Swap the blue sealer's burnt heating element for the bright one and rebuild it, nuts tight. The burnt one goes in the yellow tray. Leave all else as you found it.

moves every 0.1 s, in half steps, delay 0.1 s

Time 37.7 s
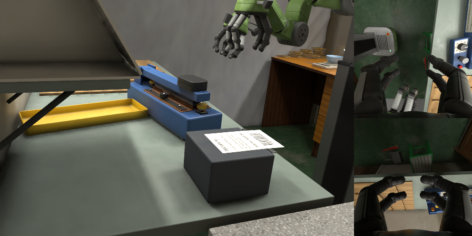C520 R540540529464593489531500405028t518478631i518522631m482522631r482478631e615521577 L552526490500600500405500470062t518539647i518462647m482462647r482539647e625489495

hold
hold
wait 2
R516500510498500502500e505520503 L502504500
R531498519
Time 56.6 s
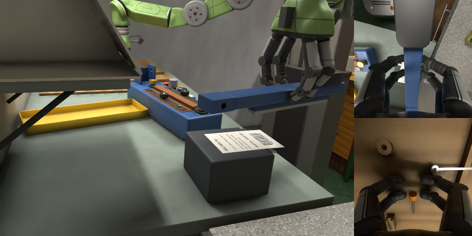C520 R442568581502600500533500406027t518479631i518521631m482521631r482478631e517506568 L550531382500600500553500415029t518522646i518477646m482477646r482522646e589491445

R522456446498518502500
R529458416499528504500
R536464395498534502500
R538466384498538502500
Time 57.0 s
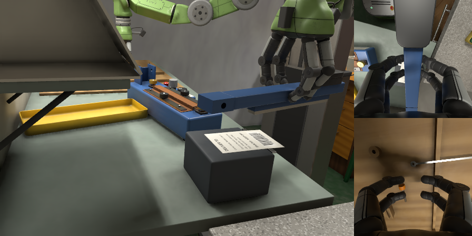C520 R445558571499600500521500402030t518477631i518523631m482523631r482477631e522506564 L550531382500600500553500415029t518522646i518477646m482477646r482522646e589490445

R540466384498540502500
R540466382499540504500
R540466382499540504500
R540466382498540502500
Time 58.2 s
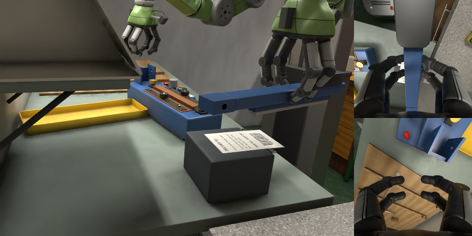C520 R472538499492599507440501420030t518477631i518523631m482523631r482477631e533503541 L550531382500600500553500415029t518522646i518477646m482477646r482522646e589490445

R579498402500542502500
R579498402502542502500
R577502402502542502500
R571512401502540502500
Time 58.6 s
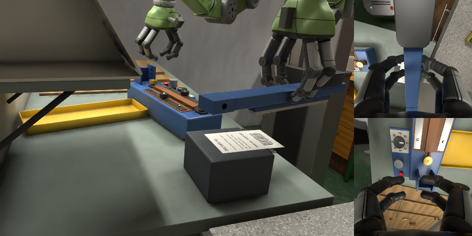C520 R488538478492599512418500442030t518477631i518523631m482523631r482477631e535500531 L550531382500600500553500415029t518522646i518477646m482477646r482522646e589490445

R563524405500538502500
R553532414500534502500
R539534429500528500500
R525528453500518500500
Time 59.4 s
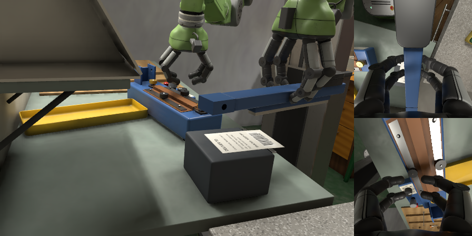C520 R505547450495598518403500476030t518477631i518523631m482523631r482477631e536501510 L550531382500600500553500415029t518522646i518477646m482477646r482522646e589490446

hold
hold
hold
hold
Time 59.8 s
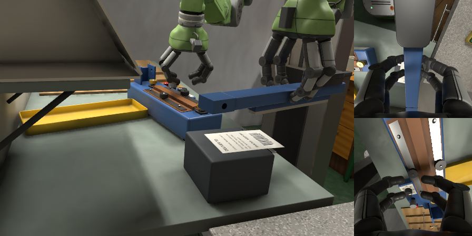C520 R505547450496598517403500476030t518477631i518523631m482523631r482477631e536502510 L550531382500600500553500415029t518522646i518477646m482477646r482522646e589490445

R499498506
hold
hold
hold
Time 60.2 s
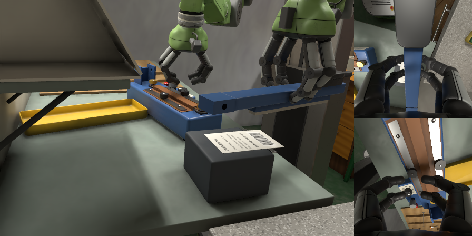C520 R505547450496598517403500476030t518477631i518523631m482523631r482477631e536502510 L550531382500600500553500415029t518522646i518477646m482477646r482522646e589490445

hold
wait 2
R501512506t500501500i500499500m500498500r500502500
R501524506
R501528506
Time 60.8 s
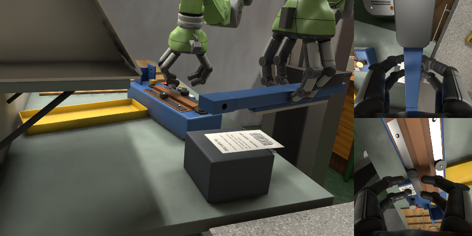C520 R505549451496598518403500476030t518477631i518523631m482523631r482477631e536502510 L550531382500600500553500415029t518522646i518477646m482477646r482522646e589490445

R501520504t500503500i500497500m500497500r500503500
R501510506498502500500t500505500i500495500m500495500r500505500
R501504506i500495500m500495500r500505500
Rt500504500i500495500m500495500r500505500
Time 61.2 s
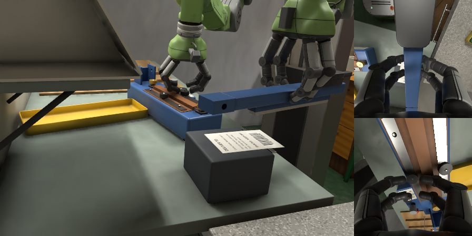C520 R505553451496598517403500477022t518481631i518519631m482519631r482481631e536506511 L550531382500600500553500415029t518522646i518477646m482477646r482522646e589490445

Rt500498500i500498500m500498500r500502500
Rt500500498i500497498m500497498r500503498
Rt500503497i500494496m500494496r500506496
R500498502500492500500t500506497i500490495m500491495r500509495
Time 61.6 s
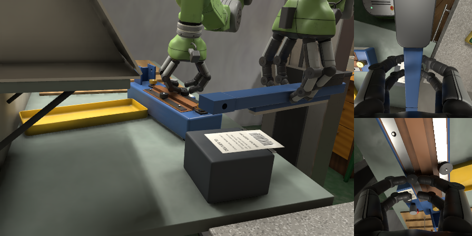C520 R505553451496598517403500477019t518481630i518516630m482515630r482485630e536506511 L550531382500600500553500415029t518522646i518477646m482477646r482522646e589490445

R496498501500450500500t500504498i500493496m500494497r500506497
R491498497500406500500t500505499i500493498m500497500r500503500
R489498494500382500500t500506498m500498500r500502500
R490498491500376500500t500507498i500490497m500497500r500503500
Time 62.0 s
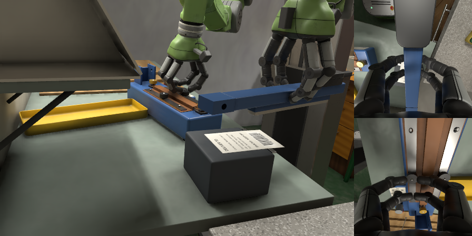C520 R503553450489598514422500437016t518483630i518515630m482508627r482492627e537506512 L550531382500600500553500415029t518522646i518477646m482477646r482522646e589490445

R494500489500376500500t500508497i500488496m500496499r500504499
R496500488500378500500i500488495
R500502488500378500500t500506497i500491496m500499500r500501500
R502502489500378500500t500505498i500493497m500501501r500499501
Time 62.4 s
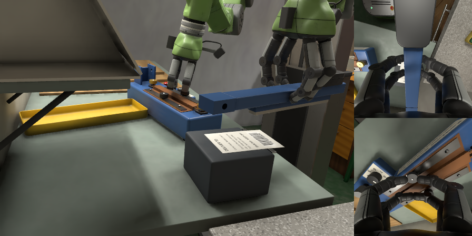C520 R502552446483599500499500400016t518483631i518515631m482506627r482494627e539509516 L550531382500600500553500415029t518522646i518477646m482477646r482522646e589490445

R507502491500378500500t500504498i500494498m500502502r500498502
R509502492500378500500t500503499i500495499m500503502r500497502
R511502494500378500500t500502499
R514502498500378500500i500496499m500503501r500497501
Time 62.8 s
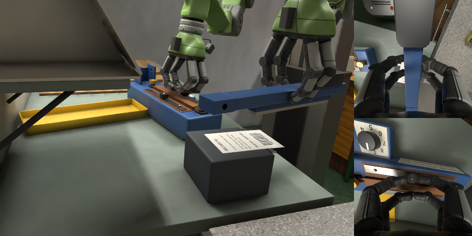C520 R503552443489599487576500435016t518484631i518516631m482509629r482491629e539510520 L550531382500600500553500415029t518522646i518477646m482477646r482522646e589490445

R514502500500376500500
R515502504500376500500
R515502508500378500500i500496499
R514502510500378500500
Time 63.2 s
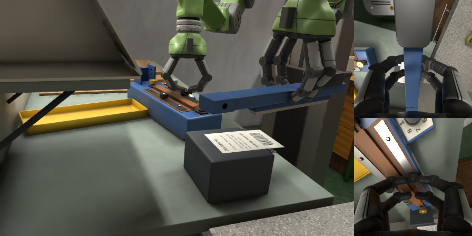C520 R508552442505599484596500529016t518484631i518516631m482511630r482489630e537507520 L550531382500600500553500415029t518522646i518477646m482477646r482522646e589490445

R512502514500378498500m500501500r500499500
R511502516500378498500
R507502519500378500500i500495499m500499500r500501500
R503502520500376500500t500503499i500493498m500497499r500503499
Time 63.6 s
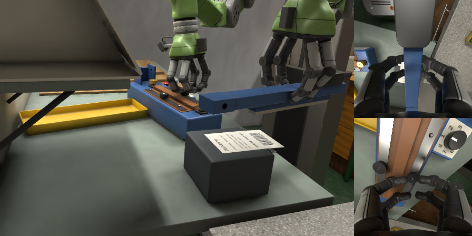C520 R510552444515599492549500587016t518484630i518516631m482512630r482488630e535503518 L550531382500600500553500415029t518522646i518477646m482477646r482522646e589490445

R499502520500376500500t500504498i500492497m500496498r500504498
R497502521500378498500
R493502519502378500500t500503499m500499500r500501500
R491502518502376500500i500494498m500501501r500499501
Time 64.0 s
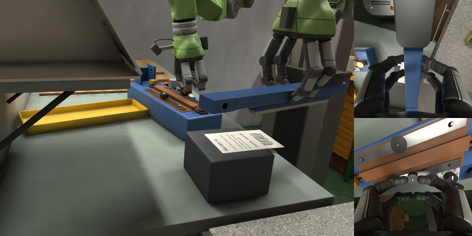C520 R510552448516599506464500593016t518484630i518516631m482508628r482492628e534496515 L550531382500600500553500415029t518522646i518477646m482477646r482522646e589490445

R488502516500376500500t500502499m500502501r500498501 Lt500468484i500547470
R486502512500384500500i500496499
R489502510502420500500t500501500i500499500m500500499r500500499
R497502505502470500500t500500501i500501500m500499499r500501499e499478492 Le500500498
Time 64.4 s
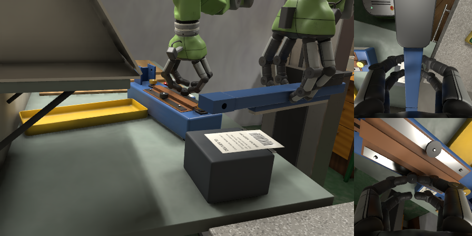C520 R508552451506599515406500535016t518483630i518515631m482510629r482490629e535489512 L550531382500600500553500415029t519522646i518477646m482477646r482522646e589490445

R504502501502538500500t500499500i500502500m500500499r500500499
R512502498500592500500t500498500i500502500m500502500r500498500
R513502496500618500500t500497499i500503500m500503500r500497500
R511500492500624500500t500494500i500506500m500508501r500492501
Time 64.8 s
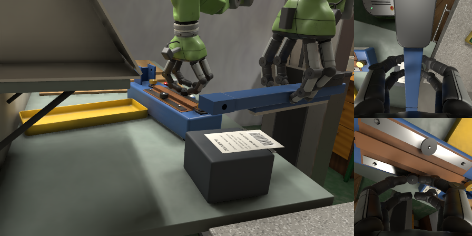C520 R509553450511599513424500565020t518482631i518517631m482510628r482490628e534488512 L550531382500600500553500415029t519522646i518477646m482477646r482522646e589490445

R509498490500624500500t500495500i500507500m500510502r500490502
R506498489500624500500t500498501i500504500m500509502r500491502
R502498488500624498500t500501500i500501500
R498498486498624500500i500498500
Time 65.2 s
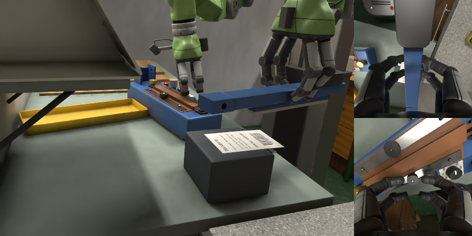C520 R511553446517599500503499600030t518477631i518523631m482520630r482480630e534496515 L550531382500600500553500415029t519522646i518477646m482477646r482522646e589490445

R494498487498624500500
R492498491500624500500i500499500r500499500
R489498494500624500500
R485498494500624500500
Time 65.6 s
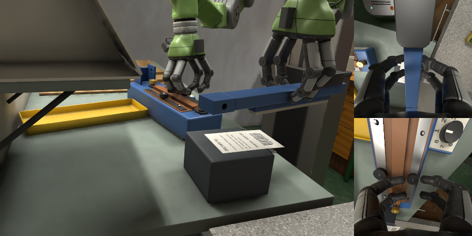C520 R509553443510599487579500561028t518478630i518522631m482521630r482479630e536504519 L550531382500600500553500415029t519522646i518477646m482477646r482522646e589490445

R486500498498624500500
R484500503498624500500
R485498507500624500500
R485498508500624500500
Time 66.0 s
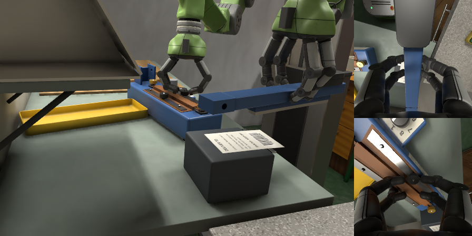C520 R505553442496599483597500477027t518478630i518522631m482521630r482478630e538509521 L550531382500600500553500415029t519522646i518477646m482477646r482522646e589490445

R488498512500624500500
R490498516500624500500
R493498517500624500500
R497498519500624500500
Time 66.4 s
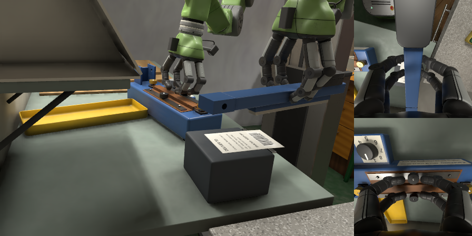C520 R502553445485599493543500410027t518478630i518522631m482521630r482478630e539510519 L550531382500600500553500415029t519522646i518477646m482477646r482522646e589490445

R499498520500624500500
R503498520500624502500
R507498519500624502500
R511498516500622500500t500503500i500497500m500498500r500503500
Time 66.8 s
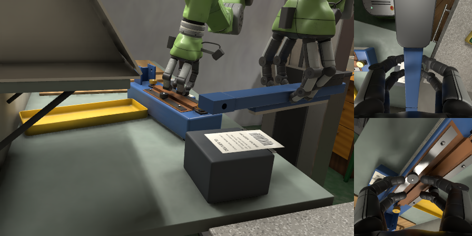C520 R502553448484598508457500410027t518478630i518522631m482521630r482478630e539508515 L550531382500600500553500415029t519522646i518477646m482477646r482522646e589490445

R512498514500622500500t500505500i500495500m500495500r500505500
R514498512500616500500i500495500
R510498509500574500500t500503500i500495500m500495500r500505500
R503498506498528500500t500499500i500499500m500499500r500501500
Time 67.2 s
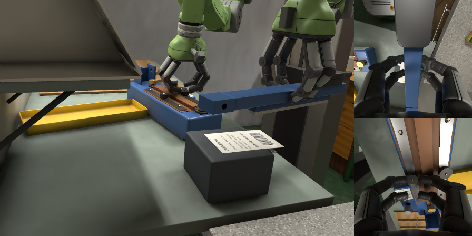C520 R505553451495598517404500472019t518482631i518517631m482517630r482483630e536506511 L550531382500600500553500415029t519522646i518477646m482477646r482522646e589490445

R501498504t500501498i500496497m500497498r500504498
R501498504500500500500t500504497i500493496m500494496r500507496
Rt500506497i500491495m500492495r500508495
Rt500505498m500494497r500506497
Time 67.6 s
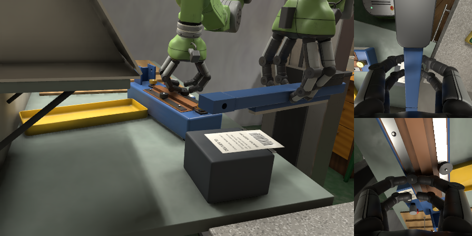C520 R505553451496598517403500476017t518482630i518515629m482512628r482488628e536506511 L550531382500600500553500415029t519522646i518477646m482477646r482522646e589490445

R500498502500492500500t500508497i500490496m500494498r500505498
R496498501500450500500m500496500r500503500
R489500498500406500500t500508497i500489496r500503500
R489500494500382500500
